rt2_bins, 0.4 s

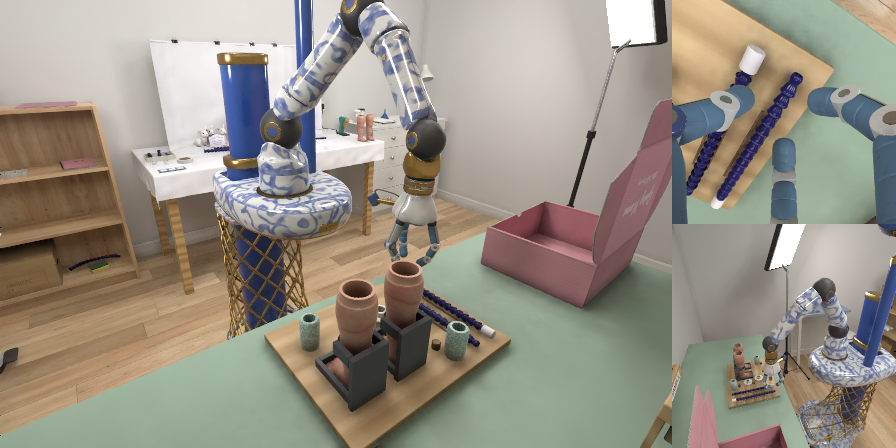R 472 77 88, -1 -6 -100, 0 100 -6, 41, tips 0 -31 147, 23 13 147, -23 14 147. Base. Camera 930 -438 468, -74 53 -41, 58 82 0

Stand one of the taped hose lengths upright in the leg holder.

0 134 135 118 128 128 129 204 128 130 127 124 126 127 132 126 127 128 128 128
